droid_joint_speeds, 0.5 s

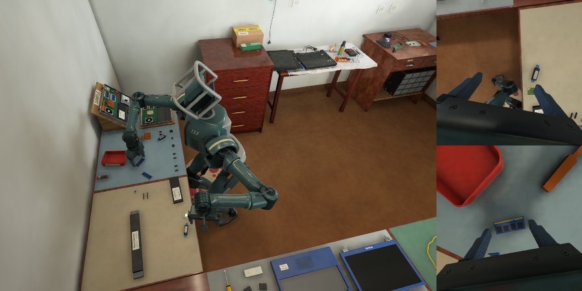R joints 89 41 -94 108 -92 85 122, 433 -150 25, 0 0 -100, -82 -57 0, 79. L joints 98 105 -79 122 -81 108 -105, 265 459 142, -1 0 -100, 83 -56 -1, 110. Torso joints 248. Base. Camera 434 920 1228, -31 -59 -75, -88 47 0

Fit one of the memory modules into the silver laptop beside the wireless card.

[-0.04, -0.01, -0.02, -0.01, -0.05, -0.04, 0.00, 0.28, 0.00, 0.00, 0.00, 0.00, 0.00, 0.00, 0.00, 0.00, 0.000, 0.000, 0.000, 0.000]
